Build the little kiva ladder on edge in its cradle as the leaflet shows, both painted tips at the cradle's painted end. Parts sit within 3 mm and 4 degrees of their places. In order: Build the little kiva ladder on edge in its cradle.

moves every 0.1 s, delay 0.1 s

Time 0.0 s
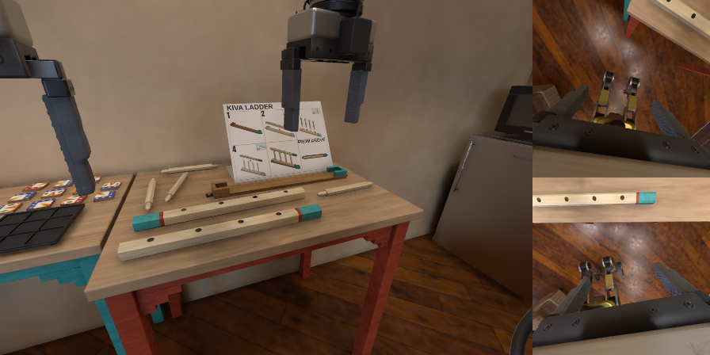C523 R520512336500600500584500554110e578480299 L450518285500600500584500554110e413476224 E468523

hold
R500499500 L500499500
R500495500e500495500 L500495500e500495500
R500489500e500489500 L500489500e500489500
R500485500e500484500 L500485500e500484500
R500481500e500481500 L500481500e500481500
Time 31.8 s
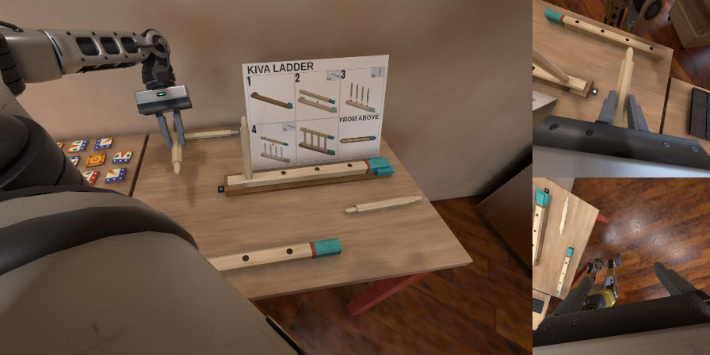C550 R608503248500600500577500437110e591471182 L450586355519579441405501470020e407527325 E540550

L550458502510497503500
L549459504515498504500
L549462506519499506500e520486514
L550469508525500508500
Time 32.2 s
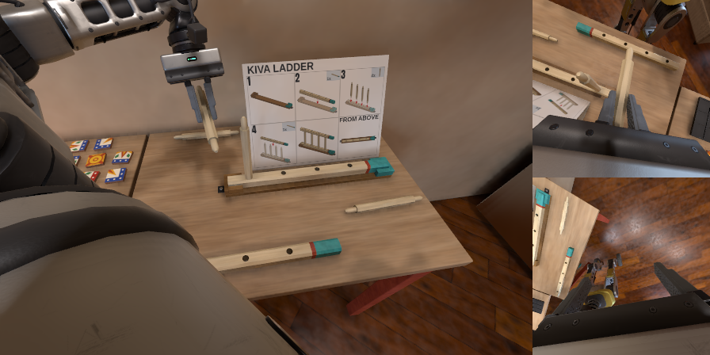C550 R608503248500600500577500437110e591471182 L472568356516589458405501468020e413524330 E540550

L550479509532502509500
L547497508537503510500
L541513507540503511500
L534527505541504511500
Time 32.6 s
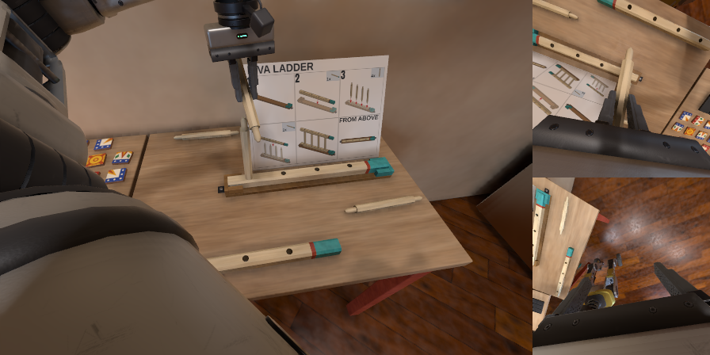C550 R608503248500600500577500437110e591471182 L493563360500600507404502471020e426518338 E540550

L529534504540505510500e540501515
L526540503539505509500e549506515
L523543501536505508500
L519542499529505506500
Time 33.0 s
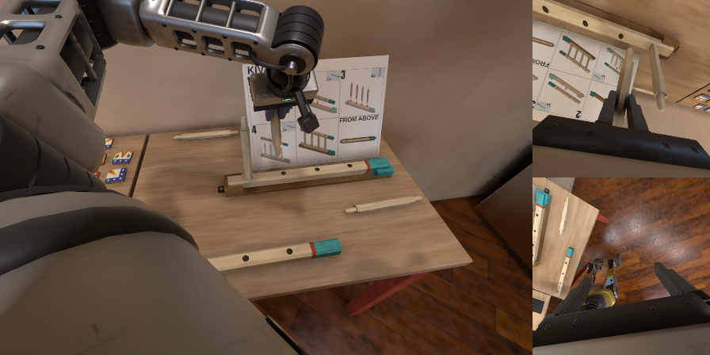C550 R608503248500600500577500437110e591471182 L504575362488582557402501478020e441519343 E540550

L513537498521504505500
L506527498512502503500
L502516499
L500508500
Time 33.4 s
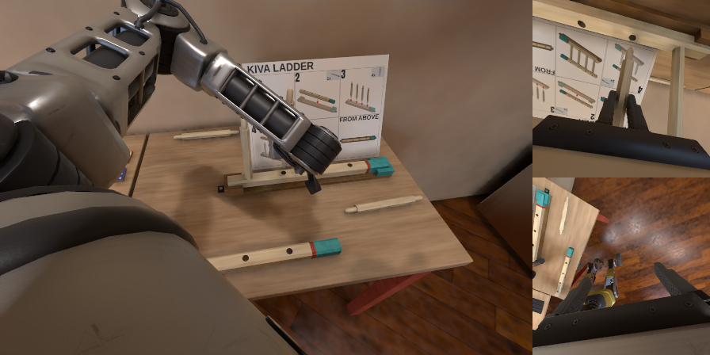C550 R608502248500600500577500437110e591471182 L511591361487557581401500484020e460529345 E540550

hold
hold
hold
L499504501501500500500
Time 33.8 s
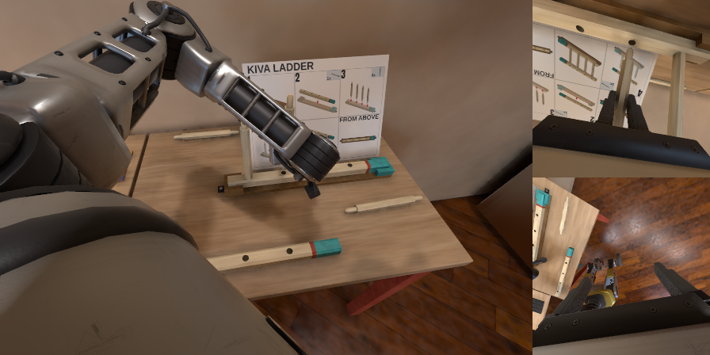C550 R608502248500600500577500437110e591471182 L511593361487557581401500484020e460530345 E540550

L500510502
L500514501
L500515500
L500515500
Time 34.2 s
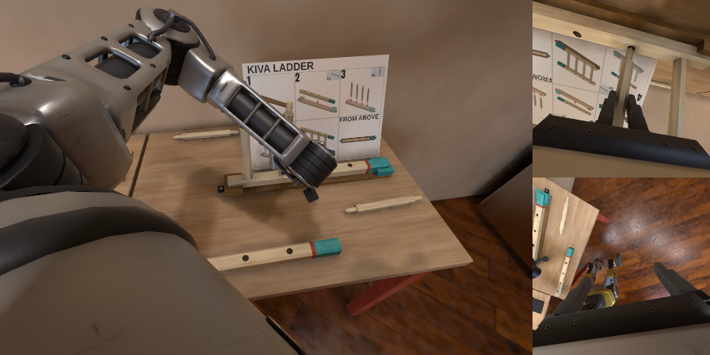C550 R608502248500600500577500437110e591471182 L511597361487557581401500484020e460532345 E540550

L500516500
L500513501
L500509501e504503499
Le502499500
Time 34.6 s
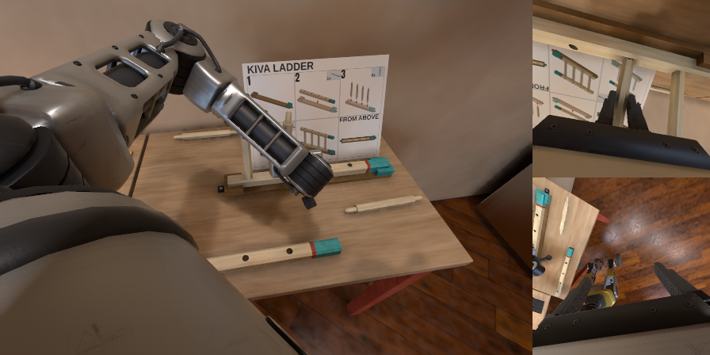C550 R608502248500600500577500437110e591471182 L511603361487557581401500484020e462536345 E540550

hold
hold
hold
L500501501500500500524
hold
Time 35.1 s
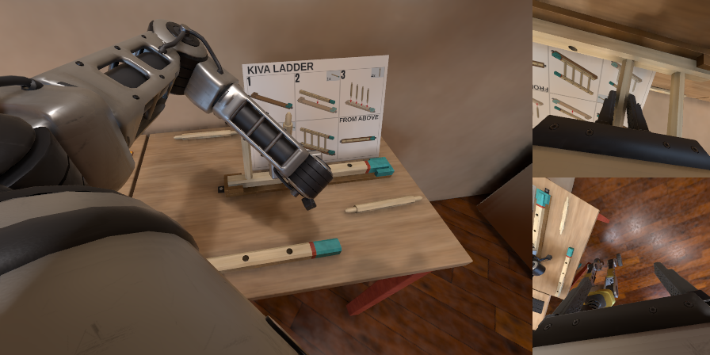C550 R608503248500600500577500437110e591471182 L511604361487557581401500484020e463536345 E540550

hold
hold
L500497495
L501492488
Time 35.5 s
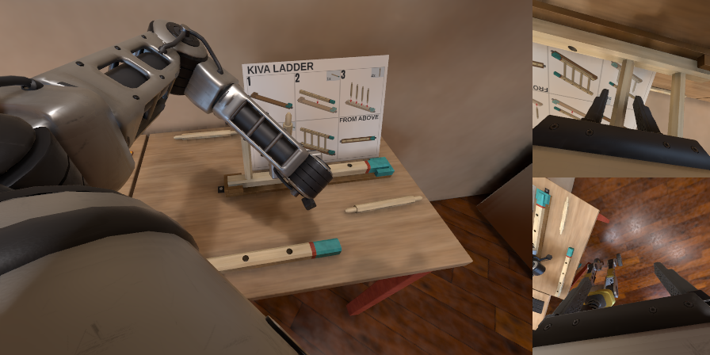C550 R608503248500600500577500437110e591471182 L511604362487557581401500484044e463536345 E540550

L504487481
L508484475499501500500e514495499
L520489476496508501500e520486499
L536499482492517502500e521484498
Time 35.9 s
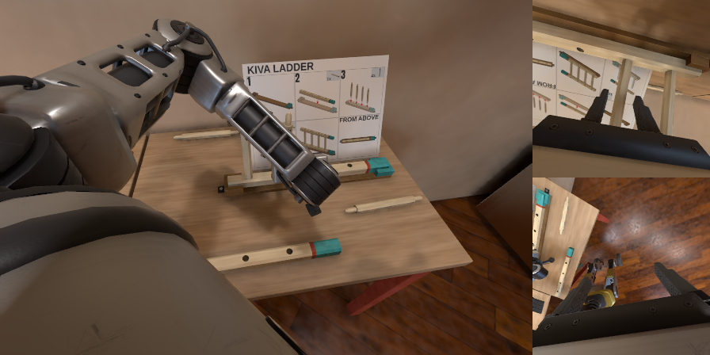C550 R608503248500600500577500437110e591471182 L514598352489558581401500487044e468532345 E540550

L550508488490525503500e517488498
L558513492489531503500e511494498
L561514493490535502500e504500499
L562513494492536502500e505500499
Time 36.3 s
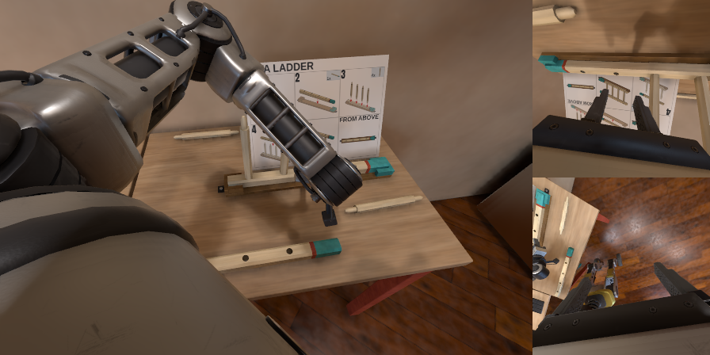C550 R608503248500600500577500437110e591471182 L533601348512568572402496520044e474529344 E540550

L561513493494538501500e508499498
L561511493496539499500e512496497
L559511492498539498500
L557511491499540497500
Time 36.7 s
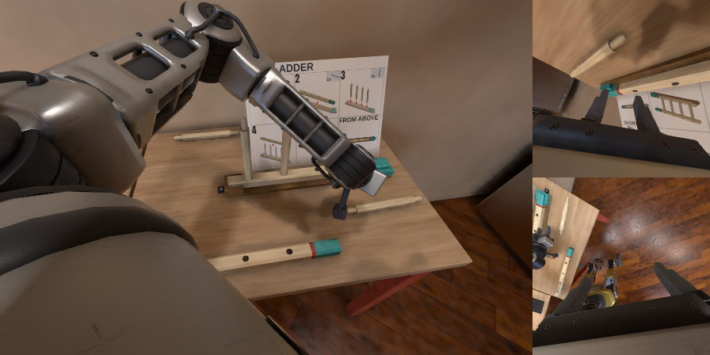C550 R608503248500600500577500437110e591471182 L560607345545575549428498569044e478529343 E540550

L549513491501537496500e512515495
L539515492502529496500e515519493
L526515494501519497500e514516493
L512513497500509498500e505515496
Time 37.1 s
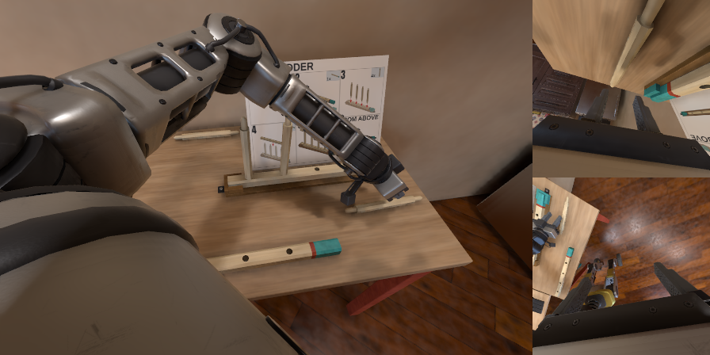C550 R608503248500600500577500437110e591471182 L581613342566572520472500596044e485534340 E540550

L502510500
hold
hold
hold
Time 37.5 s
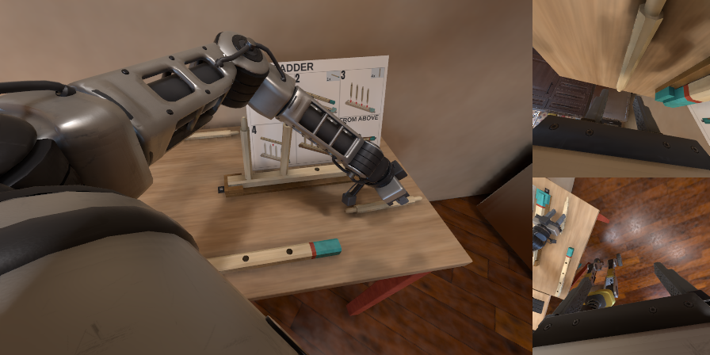C550 R608503248500600500577500437110e591471182 L584617341569571514480500598044e487538339 E540550

L500508501
L500516501
L501523501
L501525501
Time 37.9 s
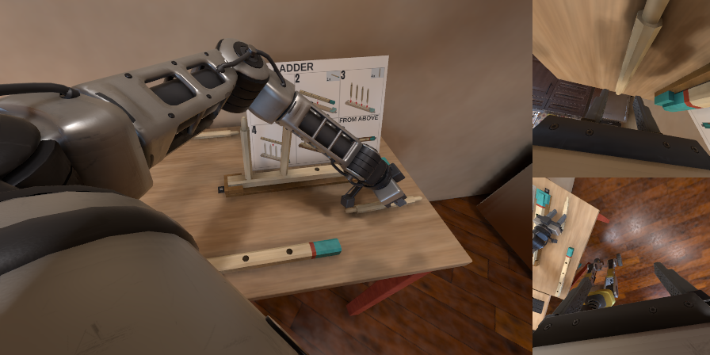C550 R608503248500600500577500437110e591471182 L584620341569571514479500598044e487541338 E540550

L500520500
L499512500501500500460
L500505500501500500460
L500501500500500499461
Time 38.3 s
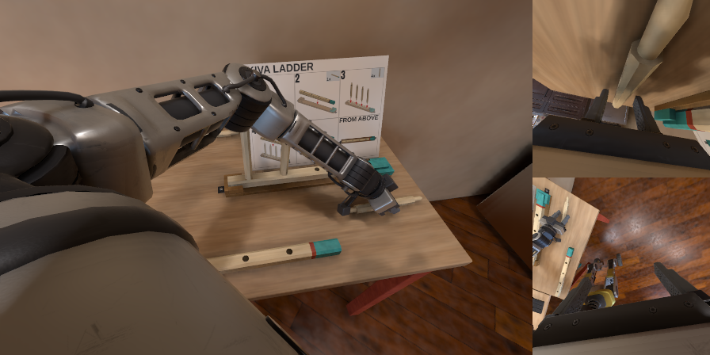C550 R608503248500600500577500437110e591471182 L584629341569571515480500598040e488548336 E540550

L500500500
L499499500
L500492500
L500483501501500501500
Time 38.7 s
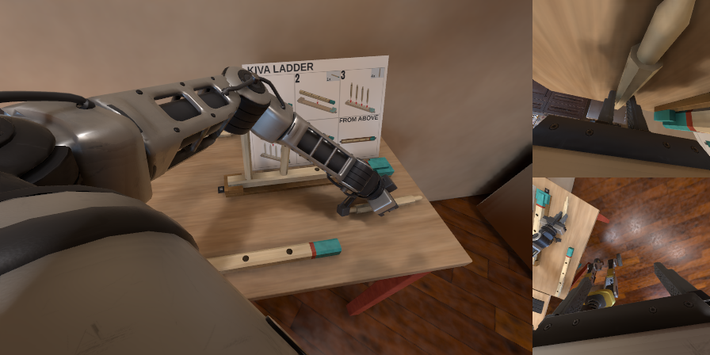C550 R608503248500600500577500437110e591471182 L584629341569571514480500598020e487548337 E540550

L496477504505500507500
L491476507509501515500e515458502
L484478511513503524500e517457498
L477480513516505532500e518467494
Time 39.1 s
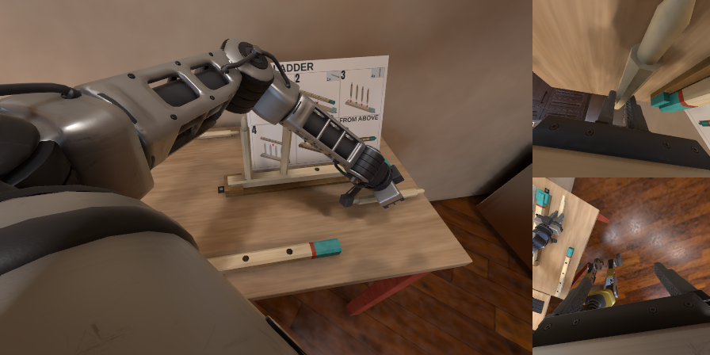C550 R608503248500600500577500437110e591471182 L582620343562576519480491598020e490537338 E540550

L470478515515507536500
L465473516512509538500
L461471517509511538500
L459469518507512537500
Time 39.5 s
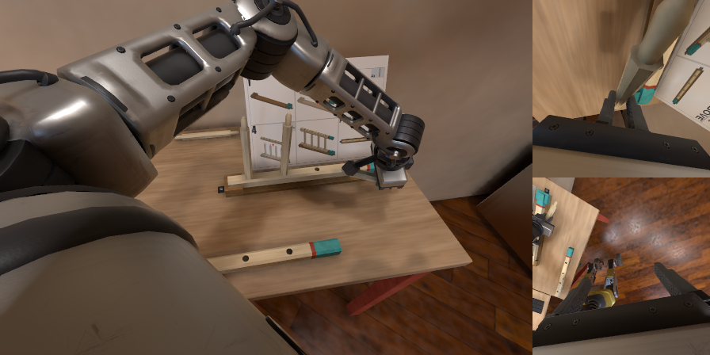C550 R608503248500600500577500437110e591471182 L568608350515593534507464593020e498520334 E540550

L457470519505512537500
L457471520502512537500e507496495
L458474519499512537500e506503496
L459478519498511537500
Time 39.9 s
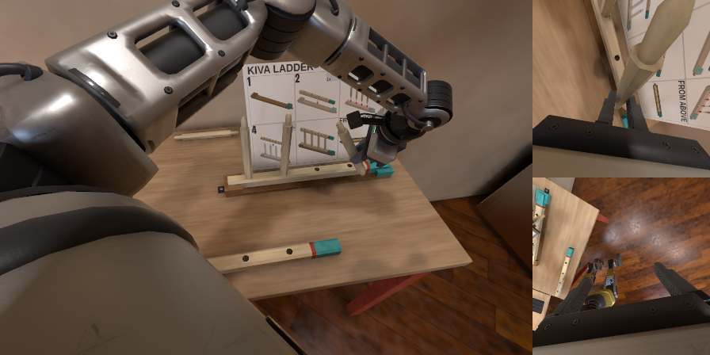C550 R608503248500600500577500437110e591471182 L552597358477589540538471588020e500516332 E540550

L466486516497509531500
L474495512497507523500
L484503507498504514500
L494507503
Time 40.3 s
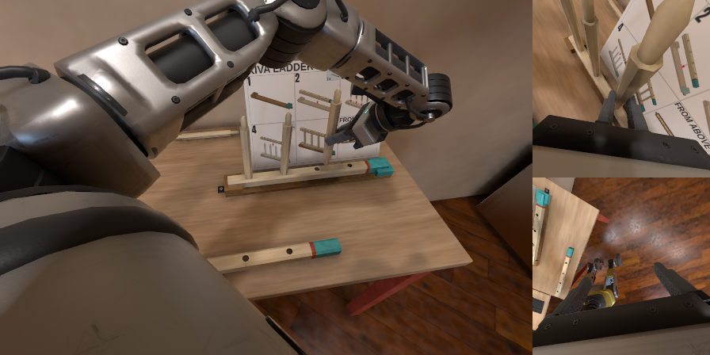C550 R608503248500600500577500437110e591471182 L537591364446573541557497582020e503518330 E540550

L499506501
hold
hold
hold
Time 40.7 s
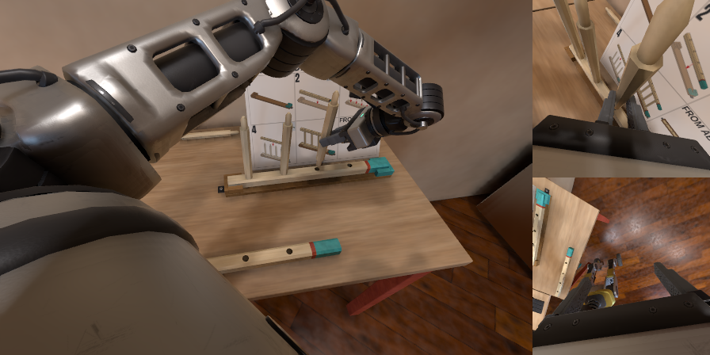C550 R608503248500600500577500437110e591471182 L535593365443571541558500581020e504521330 E540550

L500505500
L500510500500500501500
L500514500
L500515500e500515501
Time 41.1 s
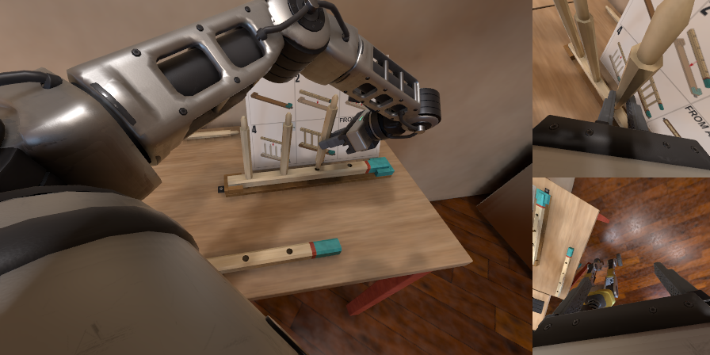C550 R608503248500600500577500437110e591471182 L535597365442570541558501581020e505524329 E540550

L500515500e500517501
L499515500
L500513500
L500509500
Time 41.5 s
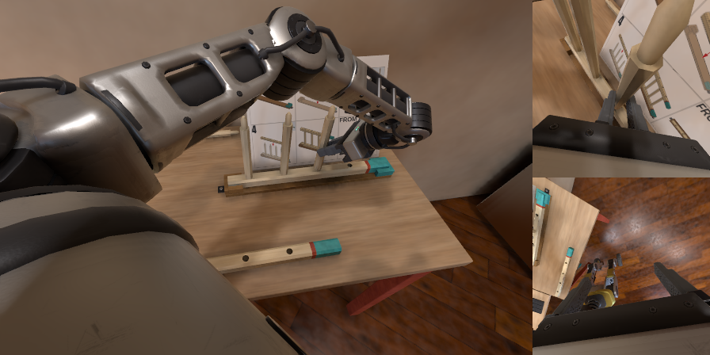C550 R608503248500600500577500437110e591471182 L535602365442570541558500581020e505529329 E540550

hold
hold
hold
L500501500500500500524
hold
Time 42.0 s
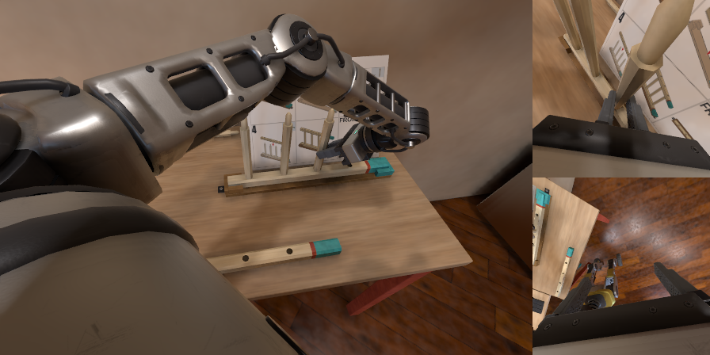C550 R608503248500600500577500437110e591471182 L535604365442570541558500581032e505530329 E540550

hold
hold
L503496498
L508490494
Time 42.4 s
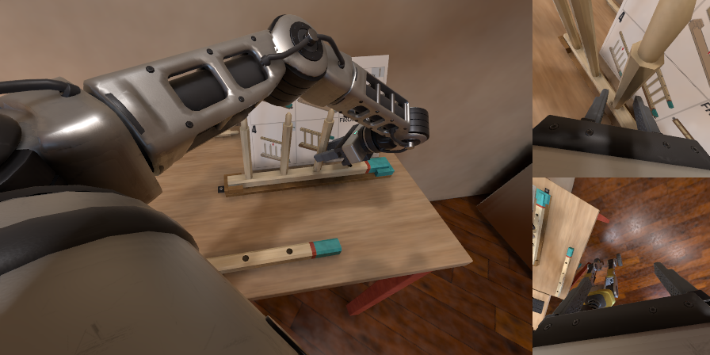C550 R608503248500600500577500437110e591471182 L536603365442570541558500581044e506530329 E540550

L514482490
L518476488
L512469492497499497540
L498462503491498494540
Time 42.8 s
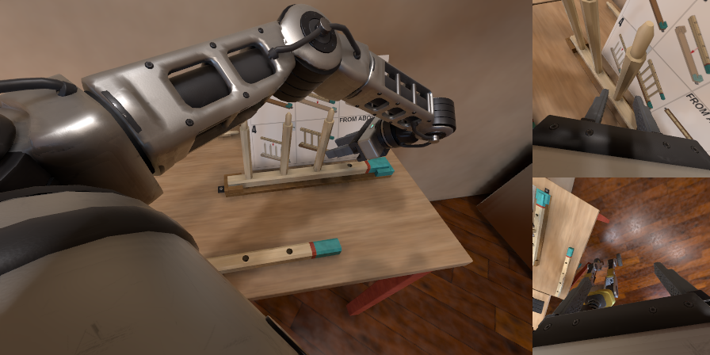C550 R608503248500600500577500437110e591471182 L542595361442571541558500581047e508527326 E540550

L484458514487495491540
L474459521484492487525
L466461523483489485500
L461464522483487485500
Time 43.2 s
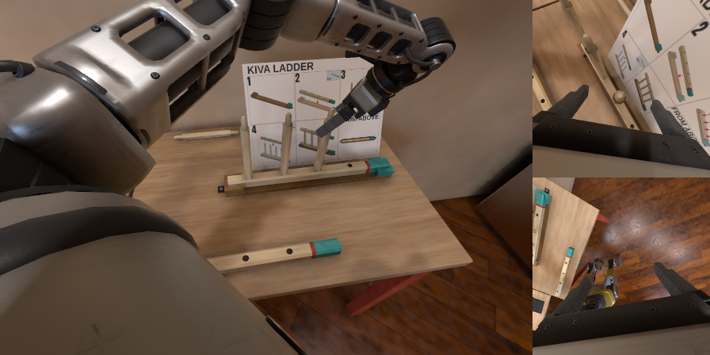C550 R608503248500600500577500437110e591471182 L531575368455588517550509586110e489512337 E540550

L458468519485485485500
L454473516488483484500
L450479514492481484500
L446487514495480484500
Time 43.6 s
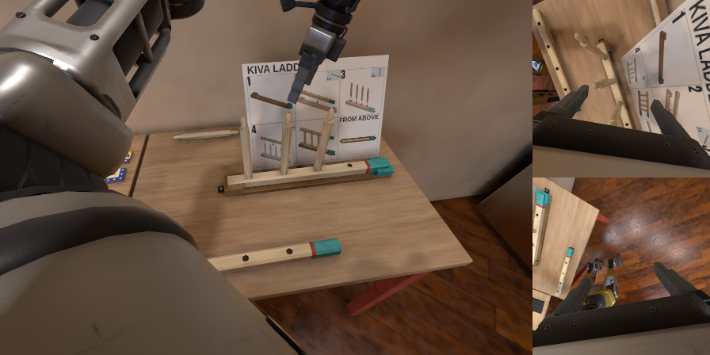C550 R608503248500600500577500437110e591471182 L514564375474596493533515593110e469508342 E540550

L445495515497481484500e433504498
L444501518499482485500
L445505521501484486500
L446509523503486487500
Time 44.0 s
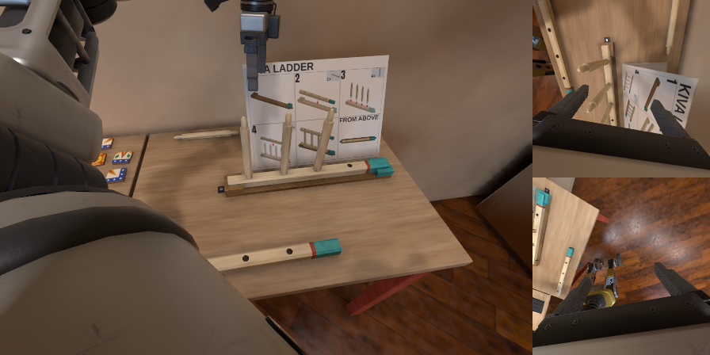C550 R608503248500600500577500437110e591471182 L490562382501599487509513599110e439511341 E540550

L447515525504488488500
L449521526505490488500
L452528526506491489500
L456536524506493490500
